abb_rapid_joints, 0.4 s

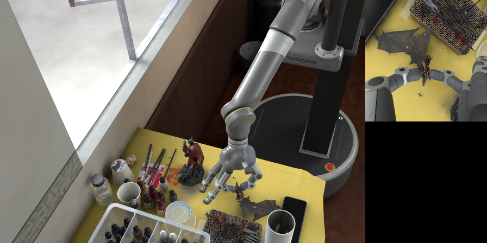R joints -96 52 -20 78 29 44 11, 103 745 42, -11 34 -93, 83 54 10, 14, tips 0 -21 157, 30 110 169, 0 17 160, -30 109 169. Torso joints 666. Camera -105 1470 1253, 30 -59 -75, -92 -37 -8
MoveAbsJ [-96.4,52.5,-20.4,78.2,29.4,43.8,10.9], vmax, fine, tool0;
g_MoveTo 14.5;
Set_thumb [0.0,-21.0,157.2];
Set_index [30.3,109.9,168.9];
Set_middle [0.0,16.8,160.0];
Set_ring [-30.3,109.2,168.5];
Set_torso [665.8];

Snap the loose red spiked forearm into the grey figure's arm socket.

MoveAbsJ [-96.1,46.2,-16.5,91.1,33.0,36.9,3.1], vmax, fine, tool0;
g_MoveTo 0.0;
Set_thumb [0.0,-19.5,156.1];
Set_index [30.3,115.5,164.2];
Set_middle [0.0,13.4,158.6];
Set_ring [-30.3,109.1,168.5];
